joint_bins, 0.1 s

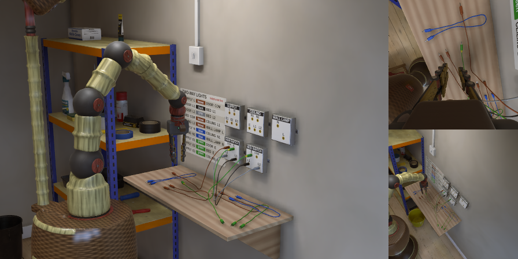R joints 3 6 28 94 3 49 -59, 581 -21 155, 5 4 -100, 81 -59 2, 30. Torso joints 199. Base. Camera -1266 -1382 854, 80 55 -24, 57 -82 0

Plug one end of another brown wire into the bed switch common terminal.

125 131 130 128 127 124 118 57 128 128 128 128
